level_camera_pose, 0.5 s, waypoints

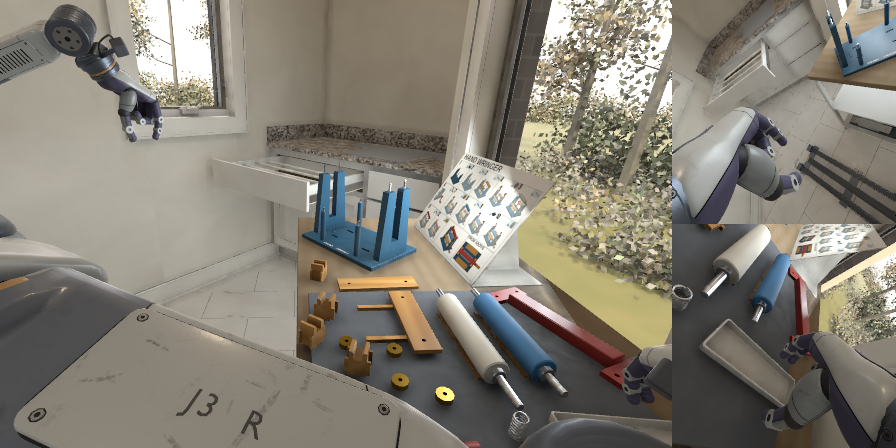R 417 355 311, 25 97 -1, 5 0 100, 74, tips 15 2 124, 24 91 125, 6 91 125, -10 40 66, -22 39 60. L -434 107 821, 0 100 0, -44 0 -90, 25, tips 15 -19 124, 15 -75 125, 6 -43 74, -10 -41 66, -22 -39 60. Base. Camera 1258, 2 35 94, 100 -4 0
R604589328525597499505500600074t500500500i500500500m500500500r500500500l500500500 L392527455500600500456500410025t500500500i500500500m500500500r500500500l500500500 B500500500

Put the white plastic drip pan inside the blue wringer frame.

R602589331525597499504500600074t500501500i499501500r500500501l500499500
